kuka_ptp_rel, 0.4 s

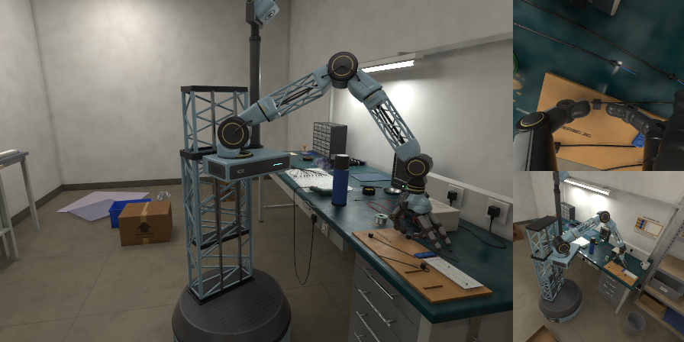R joints -47 56 -20 92 -152 -37 -162, 669 393 28, 0 0 -100, 99 -11 0, 24, tips 0 -25 158, 30 124 157, 0 22 160, -30 122 159. Torso joints 512. Base. Camera 1114 -715 548, -76 60 -25, 62 78 0

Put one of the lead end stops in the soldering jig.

GRIP(18.1)
SET_thumb({thumb_x 0.0, thumb_y 4.2, thumb_z -0.1})
SET_middle({middle_x 0.0, middle_y -4.3, middle_z -0.1})
SET_ring({ring_x 0.0, ring_y -1.2, ring_z 1.2})
